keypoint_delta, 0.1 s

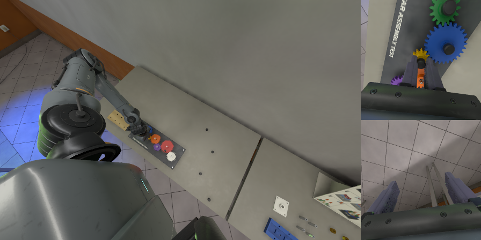R 145 834 -495, 0 100 0, -59 0 81, 94. L -240 860 204, 0 100 0, 39 0 92, 18. Base. Head 54 69. Camera 930, 0 93 36, 100 0 0

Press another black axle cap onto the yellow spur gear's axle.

R500500500 L500505500493500484507500516 B500500500 E499500
